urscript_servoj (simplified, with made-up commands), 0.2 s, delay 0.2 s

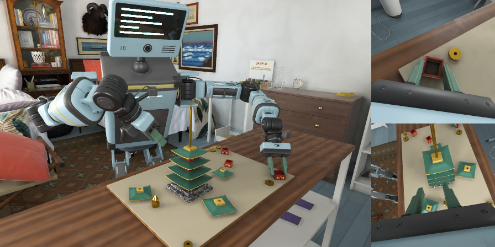R joints 116 23 -66 70 -65 90 -60, 569 -46 222, -24 62 -75, 93 36 0, 42. L joints 121 75 -110 96 -89 29 -3, 594 435 30, 62 -26 -74, -39 -92 0, 40. Torso joints 362. Base. Camera 1223 -213 477, -89 35 -29, 37 93 2
right: servoj([2.0255, 0.3992, -1.1501, 1.2224, -1.1274, 1.5777, -1.0441])
right: rq_move(158)
left: servoj([2.1146, 1.3124, -1.9129, 1.6781, -1.5614, 0.5138, -0.0529])
left: rq_move(163)
set_torso([0.362])
set_base([0.000, 0.000, 0.0000])

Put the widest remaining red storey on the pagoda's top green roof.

left: rq_move(180)
